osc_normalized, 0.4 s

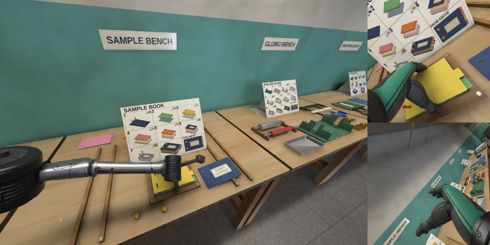R 201 -319 1459, 90 44 8, 41 -89 20, 96, tips 15 -12 123, 21 106 124, 4 106 125, -13 107 122, -28 104 102. L 482 0 844, 1 -4 -100, -97 -26 0, 96, tips 13 11 122, 22 -108 123, 4 -107 123, -14 -120 116, -31 -112 97. Base. Camera 137 -9 1338, 85 -9 -52, -10 -100 1

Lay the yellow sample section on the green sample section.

[0.000, 0.000, 0.000, 0.000, 0.000, 0.000, -1.00, 0.000, 0.000, 0.000, 0.000, 0.000, 0.000, 0.000, 0.000, 0.000, 0.000, 0.000, 0.000, 0.000, 0.000, 0.000, 0.000, 0.000, 0.000, 0.000, 0.000, 0.000, -1.00, -0.001, 0.033, -0.020, 0.001, -0.025, -0.014, -0.001, -0.032, -0.017, 0.000, -0.019, -0.016, 0.000, -0.014, -0.016, 0.000, 0.000, 0.000]
